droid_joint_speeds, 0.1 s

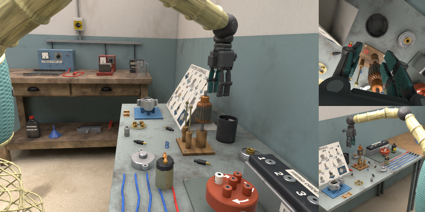R joints 134 36 23 70 -43 -73 17, 873 -496 219, 0 0 -100, -20 -98 0, 51. Torso joints 564. Base. Camera 242 -1065 392, 52 81 -29, 85 -53 3

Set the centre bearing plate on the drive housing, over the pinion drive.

[-0.14, 0.11, 0.00, -0.47, 0.02, -0.21, -0.41, 0.55, -0.001, 0.000, 0.000, 0.00]
